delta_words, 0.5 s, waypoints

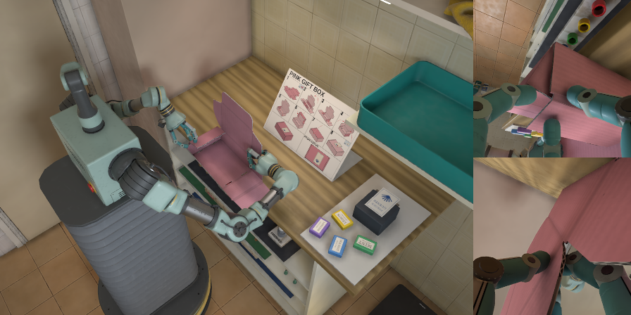R -5 1288 1137, -58 20 79, -81 -9 -57, 0, tips 0 -10 144, 3 3 142, -7 3 143. L -259 1306 1228, 49 81 -33, -2 39 92, 34, tips 0 25 146, 22 -13 147, -22 -13 147. Base. Camera 2191, -4 76 65, 100 5 0

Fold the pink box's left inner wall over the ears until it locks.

R left 3 down 13 near 3 tipnear 1 open 6t500517490i485490487m520490485 L left 2 down 6 near 2 tipleft 1 open 5t500501500i510499502m500501499 B500499500
